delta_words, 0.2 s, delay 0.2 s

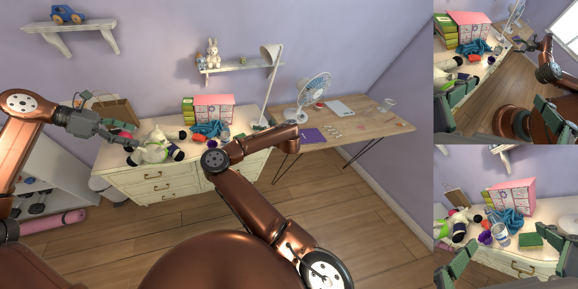R 163 602 582, -60 44 67, 76 5 64, 138. L -307 405 377, 72 66 23, 51 -28 -81, 138. Camera 789, 0 77 63, 100 0 0

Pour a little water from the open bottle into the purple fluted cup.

R left 38 down 19 near 5 tipaway 5 ccw 7 L right 0 tipaway 0
